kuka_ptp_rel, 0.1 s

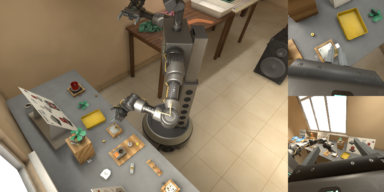R joints 89 36 -36 138 -53 -8 -61, 395 -20 570, 27 96 -7, 96 -25 14, 110. L joints 8 70 -8 119 -66 -34 -70, 476 487 103, 57 2 -82, 3 -100 0, 13. Torso joints 748. Base. Camera 260 1286 1216, 1 -68 -73, -100 -2 1

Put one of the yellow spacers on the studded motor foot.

L: PTP_REL {A1 -0.55, A2 -0.29, A3 0.07, A4 -0.36, A5 0.70, A6 -0.23, A7 -0.81}
L: GRIP(0.2)
